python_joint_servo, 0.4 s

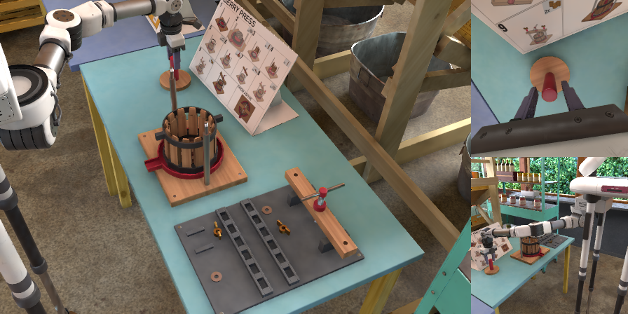R joints -71 90 102 56 84 80 15, 723 460 79, 1 1 -100, 0 -100 -1, 47. Torso joints 676. Base. Camera 276 -909 1135, 31 61 -73, 91 -42 3
arm.servo_j([-1.246, 1.569, 1.772, 0.985, 1.464, 1.394, 0.265])
arm.gripper.move(0.047)
torso.move(0.676)
base.move(0.000, 0.000, 0.000)

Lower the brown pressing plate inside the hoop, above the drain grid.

arm.gripper.move(0.000)
